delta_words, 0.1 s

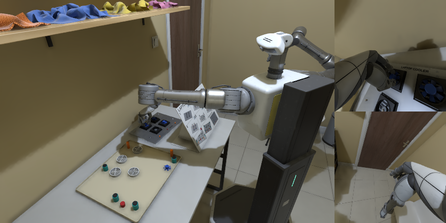R 783 456 1490, 0 100 0, -46 0 89, 104, tips 9 -10 133, 25 112 135, 7 113 135, -11 113 131. L -188 776 1214, 0 100 0, 98 0 20, 12, tips 16 -36 134, 26 -65 135, 6 -64 135, -12 -47 60. Base. Camera 819, -2 49 87, 100 5 0

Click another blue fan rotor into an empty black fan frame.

R down 1 near 1 tipaway 0 L down 3 tipaway 0 close 12t500490497i499506498m500504498r500501500 B500500500
